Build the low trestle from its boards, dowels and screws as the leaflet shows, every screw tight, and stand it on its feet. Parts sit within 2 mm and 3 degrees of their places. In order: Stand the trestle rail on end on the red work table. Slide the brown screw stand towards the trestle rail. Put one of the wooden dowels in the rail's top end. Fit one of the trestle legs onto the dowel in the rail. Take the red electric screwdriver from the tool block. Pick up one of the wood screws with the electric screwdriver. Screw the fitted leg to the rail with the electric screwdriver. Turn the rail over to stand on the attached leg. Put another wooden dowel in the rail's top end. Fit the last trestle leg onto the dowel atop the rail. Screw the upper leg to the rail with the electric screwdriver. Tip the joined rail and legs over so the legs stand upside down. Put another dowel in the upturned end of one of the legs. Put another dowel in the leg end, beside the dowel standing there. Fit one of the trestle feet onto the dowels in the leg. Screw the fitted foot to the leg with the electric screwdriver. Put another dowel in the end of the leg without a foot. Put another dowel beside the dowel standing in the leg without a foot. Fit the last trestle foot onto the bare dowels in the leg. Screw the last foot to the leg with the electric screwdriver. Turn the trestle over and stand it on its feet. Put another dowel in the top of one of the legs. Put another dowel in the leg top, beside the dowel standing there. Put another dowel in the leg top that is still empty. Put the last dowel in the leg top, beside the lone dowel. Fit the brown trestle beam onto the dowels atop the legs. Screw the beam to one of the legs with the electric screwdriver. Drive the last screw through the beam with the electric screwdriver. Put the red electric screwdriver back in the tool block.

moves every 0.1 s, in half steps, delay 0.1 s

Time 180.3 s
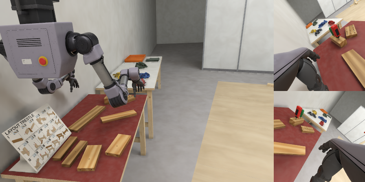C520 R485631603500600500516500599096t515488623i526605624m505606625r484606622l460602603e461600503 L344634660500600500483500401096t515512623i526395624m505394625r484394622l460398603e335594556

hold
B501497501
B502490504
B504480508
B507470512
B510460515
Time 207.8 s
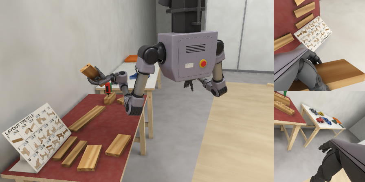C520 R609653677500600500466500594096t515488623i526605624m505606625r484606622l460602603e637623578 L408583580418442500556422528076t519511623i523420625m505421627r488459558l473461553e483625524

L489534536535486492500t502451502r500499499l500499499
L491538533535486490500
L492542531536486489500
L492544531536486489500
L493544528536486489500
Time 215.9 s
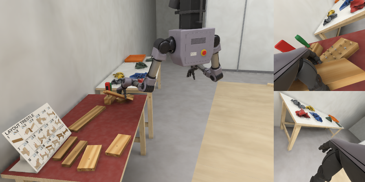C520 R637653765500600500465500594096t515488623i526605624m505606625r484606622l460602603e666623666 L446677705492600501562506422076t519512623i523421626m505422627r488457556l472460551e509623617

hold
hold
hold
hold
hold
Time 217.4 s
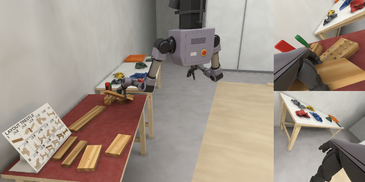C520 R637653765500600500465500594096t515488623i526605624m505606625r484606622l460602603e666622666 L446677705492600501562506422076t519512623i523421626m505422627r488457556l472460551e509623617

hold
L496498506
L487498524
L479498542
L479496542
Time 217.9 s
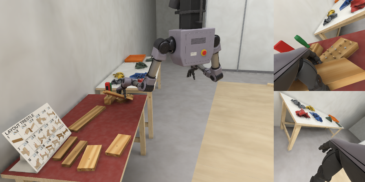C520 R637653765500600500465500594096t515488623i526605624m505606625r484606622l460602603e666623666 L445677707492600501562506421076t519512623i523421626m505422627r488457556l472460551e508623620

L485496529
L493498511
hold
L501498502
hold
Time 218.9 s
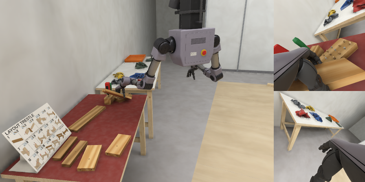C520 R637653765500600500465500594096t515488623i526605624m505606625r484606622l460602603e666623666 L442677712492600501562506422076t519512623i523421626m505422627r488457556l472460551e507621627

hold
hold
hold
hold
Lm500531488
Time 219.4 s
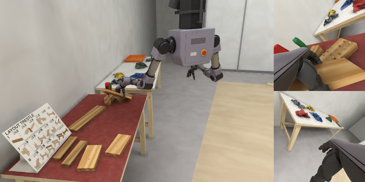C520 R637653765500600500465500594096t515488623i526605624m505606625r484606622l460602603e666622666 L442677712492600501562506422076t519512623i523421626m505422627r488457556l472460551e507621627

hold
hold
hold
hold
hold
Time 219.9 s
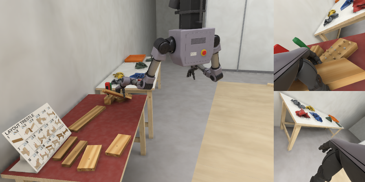C520 R637653765500600500465500594096t515488623i526605624m505606625r484606622l460602603e666622666 L442677712492600501562506422076t519512623i523421626m505422628r488457556l472460551e507621627

hold
hold
hold
hold
L490498519
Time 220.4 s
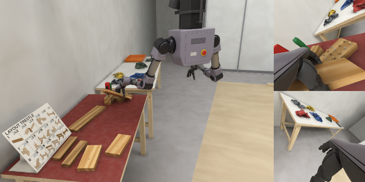C520 R637653765500600500465500594096t515488623i526605624m505606625r484606622l460602603e666622666 L442677712492600501562506422076t519512623i523421626m505422628r488457556l472460551e507621627

L479498535
L478496540
L483496529
hold
L493496505
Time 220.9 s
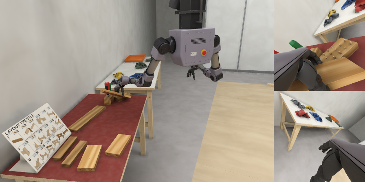C520 R638653765500600500465500594096t515488623i526605624m505606625r484606622l460602603e666623666 L439677719492600501562505421076t519513623i523421626m505422628r488457556l472460551e505617635

hold
hold
hold
hold
hold
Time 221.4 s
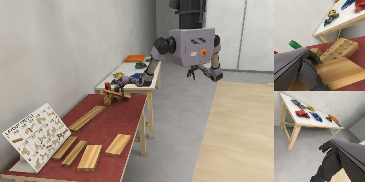C520 R638653765500600500465500594096t515488623i526605624m505606625r484606622l460602603e666623666 L439677719492600501562505421076t519513623i523421626m505422628r488457556l472460551e505617636

hold
hold
hold
hold
hold
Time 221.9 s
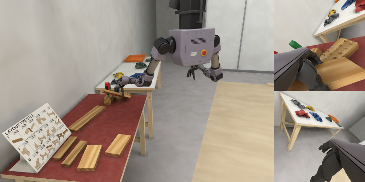C520 R638653765500600500465500594096t515488623i526605624m505606625r484606622l460602603e666622666 L439677719492600501562505421076t519513623i523421626m505422628r488457556l472460551e505617636

hold
hold
hold
hold
hold
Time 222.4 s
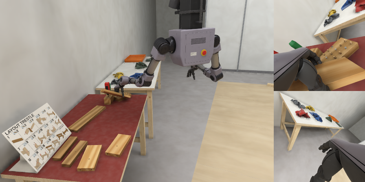C520 R638653765500600500465500594096t515488623i526605624m505606625r484606622l460602603e666622666 L439677719492600501562505421076t519513623i523421626m505422628r488457556l472460551e505617636

hold
hold
hold
hold
hold
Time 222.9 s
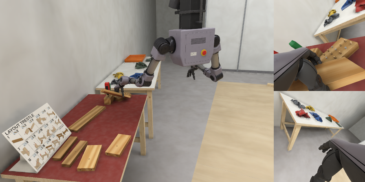C520 R637653765500600500465500594096t515488623i526605624m505606625r484606622l460602603e666622666 L439677719492600501562506421076t519513623i523421626m505422628r488457556l472460551e505617636

L506484511
L513470519500498500500
L514468522
L508476516498498501500
L503488509
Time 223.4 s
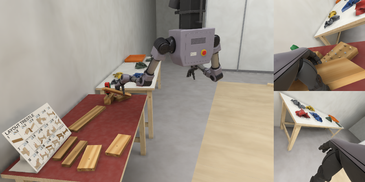C520 R637653766500600500465500594096t515488623i526605624m505606625r484606622l460602603e666622666 L441673723493600501562505422076t520512623i523421626m505422628r488457556l472460551e506617637

L499492504
hold
hold
L500498500
Lt499453503i499521496
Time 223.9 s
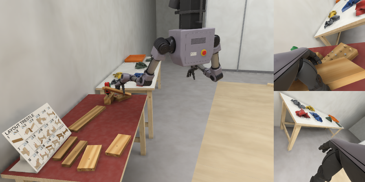C520 R637653765500600500465500594096t515488623i526605624m505606625r484606622l460602603e666623666 L441671723492600500562505422076t520512623i523421626m505422628r488457556l472460551e506617638

hold
hold
hold
B503501499
B511502495
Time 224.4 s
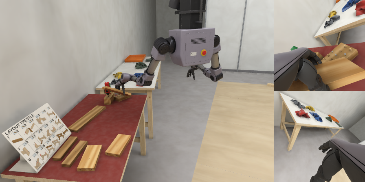C520 R637653765500600500465500594096t515488623i526605624m505606625r484606622l460602603e666623666 L441671723492600500563505422076t520512623i523421626m505422628r488457556l472460551e506617638

B518503491
B519503491
hold
hold
hold
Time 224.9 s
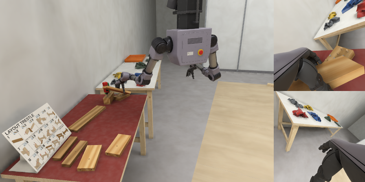C520 R637653771500600500467500595096t515488623i526605624m505606625r484606622l460602603e664622671 L440671733492600501562506422076t524512623i523421626m505423628r488457556l472460551e504617646

hold
Lt494453503i499521496m500529488
hold
hold
hold
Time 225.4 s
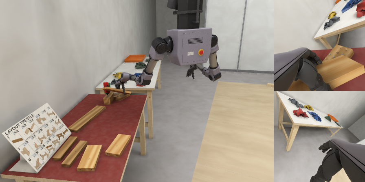C520 R637653770500600500467500595096t515488623i526605624m505606625r484606622l460602603e664622670 L440672732492600501562506422076t523512623i523421626m505423628r488457556l472460551e504617645

Lt493453503i499521496
hold
L498498501500500500500
Lt492453503i499521496
R498506501 L499502503
R498516501e500516500 L499512503e499514503
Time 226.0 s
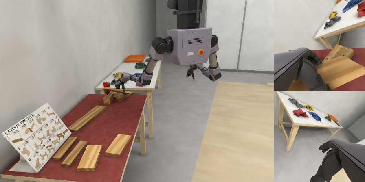C520 R637653770500600500467500595096t515488623i526605624m505606625r484606622l460602603e664623670 L440672731492600501563506423076t521513623i523421626m505422628r488457556l472460551e504617645

R498522501e500524500 L499520503e498524501
R500518500e503522501 L500522500e498522501
hold
hold
hold
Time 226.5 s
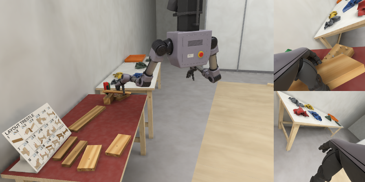C520 R637657770500600500467500595096t515488623i526605624m505606625r484606622l460602603e664626670 L440674732492600502563507423076t519513623i523421626m505423628r488457556l472460551e504621645

hold
hold
hold
hold
L488508502496504499500
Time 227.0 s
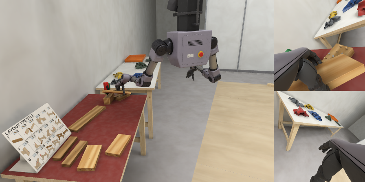C520 R637657770500600500467500595096t515488623i526605624m505606625r484606622l460602603e664626670 L440674732492600502563507423076t519513623i523421626m505423628r488457556l472460551e504621645

L474510503494506500500
L458514502
L451514501496504499500
L462512501
L477506500t501453503i499520496m500532486
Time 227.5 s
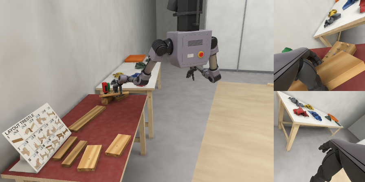C520 R637657770500600500467500595096t515488623i526605624m505606625r484606622l460602603e664626670 L433677732493600500561505421077t515513622i523422626m505422629r488457556l472460551e500617649

L487506498
hold
R498500501 L492506496496500501500t502452503m500530487
hold
hold
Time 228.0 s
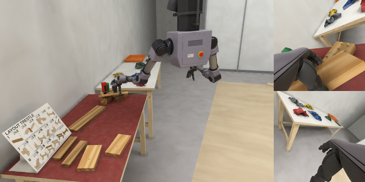C520 R638657770500600500467500595096t515488623i526605624m505606625r484606622l460602603e664626670 L431677733493600500561504421077t516514622i523423625m505423628r488457556l472460551e498616650

hold
Lt502451504
hold
hold
Lt503451504
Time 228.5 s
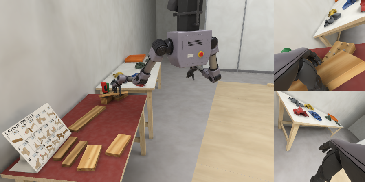C520 R638657770500600500467500595096t515488623i526605624m505606625r484606622l460602603e664626670 L431677733493600500561504421077t517515622i523423625m505423628r488457556l472460551e498615650

hold
hold
hold
hold
hold
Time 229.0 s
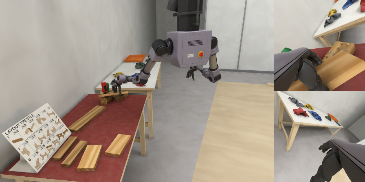C520 R637657770500600500467500595096t515488623i526605624m505606625r484606622l460602603e664626670 L431677733493600500560504420077t517515622i523423625m505423628r488457556l472460551e498615650

Lt504451504
hold
hold
hold
hold
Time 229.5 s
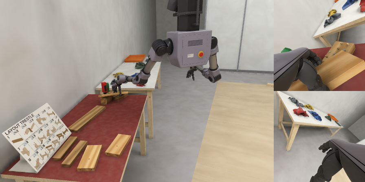C520 R637657770500600500467500595096t515488623i526605624m505606625r484606622l460602603e664626670 L431677733493600500560504420077t518515622i523423625m505423628r488457556l472460551e498615650

hold
hold
hold
hold
hold
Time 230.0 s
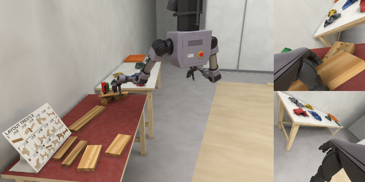C520 R637657770500600500467500595096t515488623i526605624m505606625r484606622l460602603e664626670 L431677733493600500560504420077t518515622i523423625m505423628r488457556l472460551e498615650

hold
hold
hold
hold
hold
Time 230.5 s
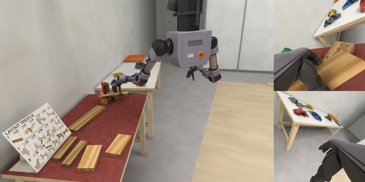C520 R637657770500600500467500595096t515488623i526605624m505606625r484606622l460602603e664626670 L431677733493600500560504420077t518515622i523423625m505423628r488457556l472460551e498615650

hold
hold
hold
hold
hold
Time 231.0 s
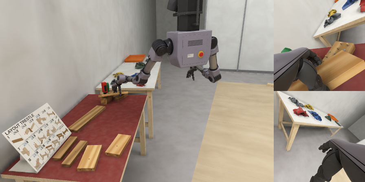C520 R637657770500600500467500595096t515488623i526605624m505606625r484606622l460602603e664626670 L431677733493600500560504420077t519515622i523423625m505423628r488457556l472460551e498615650

hold
hold
hold
hold
hold
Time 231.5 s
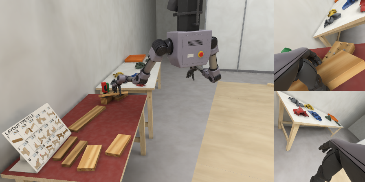C520 R637657770500600500467500595096t515488623i526605624m505606625r484606622l460602603e664626670 L431677733493600500560504420077t519515622i523423625m505423628r488457556l472460551e498615650

hold
hold
hold
hold
hold
